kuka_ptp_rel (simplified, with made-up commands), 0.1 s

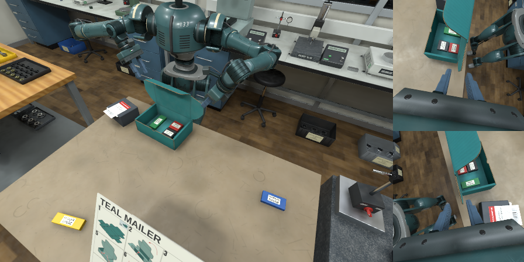R joints 84 55 -71 133 -84 71 5, 351 -84 229, 13 51 -85, 96 -29 -2, 36. L joints 89 59 -77 84 -61 97 -76, 467 278 231, -18 -48 -86, -96 29 3, 34. Torso joints 435. Base. Camera 1072 399 719, -65 -17 -74, -29 96 3

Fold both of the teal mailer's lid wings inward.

R: PTP_REL {A1 -0.02, A2 -0.01, A3 -0.01, A4 -0.05, A5 0.01, A6 0.00, A7 -0.04}
L: PTP_REL {A1 0.00, A2 -0.04, A3 -0.01, A4 -0.06, A5 -0.01, A6 0.01, A7 -0.02}
